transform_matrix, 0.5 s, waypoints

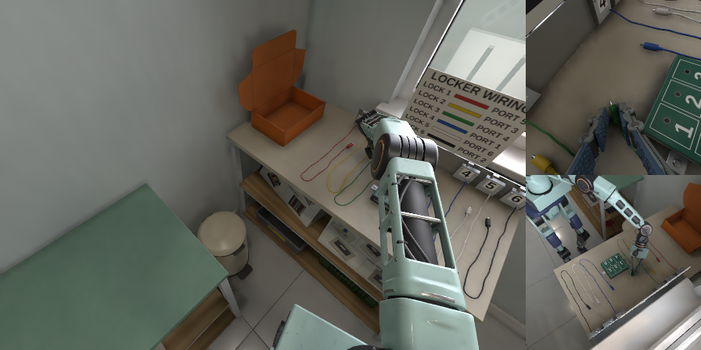R 758 15 805, 27 -52 -81, -89 -46 0, 21. Base. Camera -14 171 1539, 55 29 -78, 47 -88 0
matrix: 0.372 -0.889 0.266 0.758 -0.722 -0.457 -0.519 0.015 0.583 0.001 -0.813 0.805; gripper: 0.021
base: 0.000 0.000 0.000

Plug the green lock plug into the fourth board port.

matrix: 0.325 -0.889 0.322 0.759 -0.633 -0.457 -0.624 0.020 0.703 -0.002 -0.712 0.804
